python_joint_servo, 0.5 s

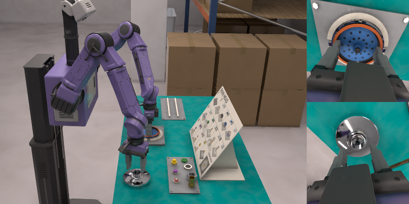R joints 154 -1 -20 130 29 -31 -99, 371 -348 65, 0 0 -100, 94 -35 0, 54. L joints 135 -3 37 110 -29 -44 75, 408 25 40, 0 0 -100, 0 -100 0, 76. Torso joints 716. Base. Camera 473 -1591 937, -3 91 -42, 100 4 2
right.servo_j([2.683, -0.018, -0.345, 2.270, 0.515, -0.543, -1.720])
right.gripper.move(0.054)
left.servo_j([2.355, -0.044, 0.641, 1.915, -0.506, -0.768, 1.302])
left.gripper.move(0.076)
torso.move(0.716)
base.move(0.000, 0.000, 0.000)

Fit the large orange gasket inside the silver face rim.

left.servo_j([2.338, -0.059, 0.630, 1.910, -0.519, -0.744, 1.301])
left.gripper.move(0.080)
